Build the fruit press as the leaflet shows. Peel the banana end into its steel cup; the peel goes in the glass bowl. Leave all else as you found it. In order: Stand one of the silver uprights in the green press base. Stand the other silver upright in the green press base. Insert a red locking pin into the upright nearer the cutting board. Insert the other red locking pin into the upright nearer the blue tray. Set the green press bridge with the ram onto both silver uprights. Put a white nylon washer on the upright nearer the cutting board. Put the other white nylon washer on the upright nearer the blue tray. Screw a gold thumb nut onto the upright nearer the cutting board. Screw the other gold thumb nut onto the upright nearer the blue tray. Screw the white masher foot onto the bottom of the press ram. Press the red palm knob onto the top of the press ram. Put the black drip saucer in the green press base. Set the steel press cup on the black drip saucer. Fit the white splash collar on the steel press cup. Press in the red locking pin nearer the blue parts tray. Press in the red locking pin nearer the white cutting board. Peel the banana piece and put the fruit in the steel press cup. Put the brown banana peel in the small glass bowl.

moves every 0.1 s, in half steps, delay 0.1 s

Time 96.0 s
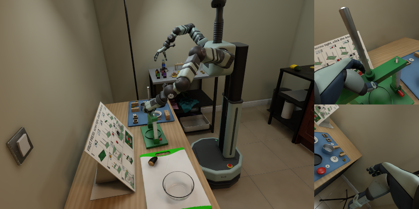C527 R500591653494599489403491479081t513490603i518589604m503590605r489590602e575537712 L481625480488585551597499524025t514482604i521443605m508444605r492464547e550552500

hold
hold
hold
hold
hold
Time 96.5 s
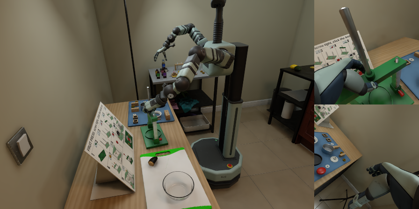C527 R500591653494599489403492479081t513490603i518589604m503590605r489590602e575537712 L481625480488585551597499524026t514482605i521443605m507443606r492464547e550552500

L502498502t502479494i499509498m497511496
L504498503t499500500i500501500m500501500
Lt500501500i500499500m501500500
Lm501499500
Lt501499500i500499500
Lt500500499i500499500m500499500
Lt500503499i500495499m500495499
Lt499505499i499492500m499491499r500501504
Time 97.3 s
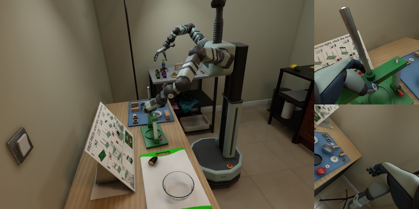C527 R500591653494599489403492479081t513490603i518589604m503590605r489590602e575537712 L481625480488585551597499525032t514485604i521440605m508441606r492464547e550552500

Lt499507500i499490500m498490500
Lr500502508
Lt499502501
hold
Lr500500501
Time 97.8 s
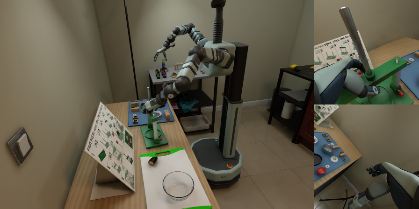C527 R500591653494599489403492479081t513490603i518589604m503590605r489590602e575537712 L481625480488585551597499525048t513491605i520431605m506431606r492467556e550552500

hold
L503488494
L506472485
L510454475
L510444471
L510440471
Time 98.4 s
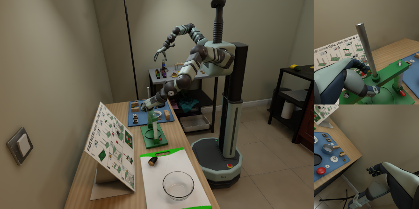C527 R500591653494599489403492479081t513490603i518589604m503590605r489590602e575537712 L482617475488585551597499524048t513491605i520431605m506431606r492467556e553550498

L510438473
L509448479
hold
hold
hold
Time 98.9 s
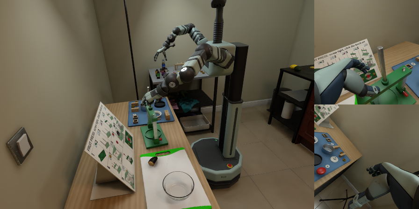C527 R500591653494599489403491479081t513490603i518589604m503590605r489590602e575537712 L483608471488585551597499524048t513491605i520431605m506431606r492467556e557549494

L502498502
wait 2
Li500499501
Lt499504500i498494501m499509496
Lt500511500i496487500m498523484
Lt500517499i494484498m499529469
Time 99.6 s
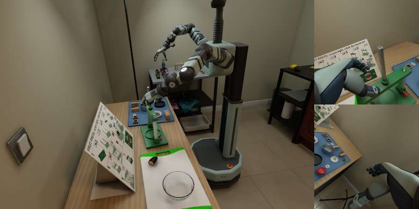C527 R500591653494599489403492479081t513490603i518589604m503590605r489590602e575537712 L483608471488585551597499524049t513493605i519427606m505436603r492467556e557549494

Lt500515498i494487497m500522467
Lm501510476
Lt500504499
Li500499500m501502494
Lm500500496
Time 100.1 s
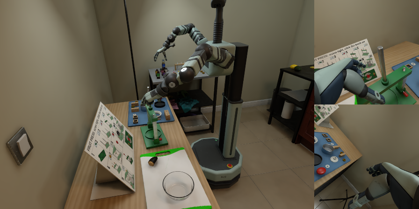C527 R500591653494599489403492479081t513490603i518589604m503590605r489590602e575537712 L483608471488585551597499524060t513510603i512411603m505463566r492467556e557549494

Lm500500497
hold
L498482510498502500500t500497501i500509500
L492454523494504501500t500493501i500512496
L484426540490506500500t500491499i500513491
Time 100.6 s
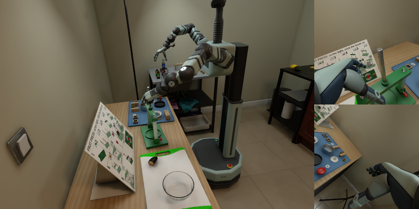C527 R500591653494599489403492479081t513490603i518589604m503590605r489590602e575537712 L482604472489586550597499523053t513508604i513420604m505463562r492467556e557546496

L477410557486510500500t500490495i500511488
L469416572480514499500t500489489i500510491
L460434587476518500500t500489488i500510496
L455466596474520500500t500490491i500503499
L450496600472520500500t501490495i501503499
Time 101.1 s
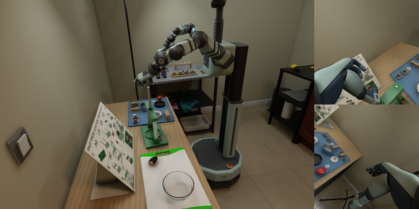C527 R500591653494599489403491479081t513490603i518589604m503590605r489590602e575536712 L472587491494594535599502510028t513490592i513436592m505463562r492467556e552533513

L454532592474518500500t500499500i501503499
L462564579478514501500t500493499i502512497m500500498r500499498
L470586564484512500500t500499499i500502500m501500500r500499500
L473594557486512500500t500496498i500502500m501500500e457546556
L474598553486512500500t501499500i499495502m500500501r500500501e460554553
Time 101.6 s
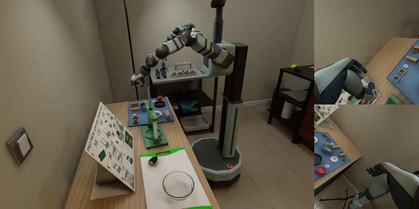C527 R500591653494599489403491479081t513490603i518589604m503590605r489590602e575536712 L461607511499599516600502495018t513483590i514441591m506463562r492466555e541537532

L474600551486510502500
L477600547488508502500
L481604544488508500500
L484606538490508500500
L485606532490508500500
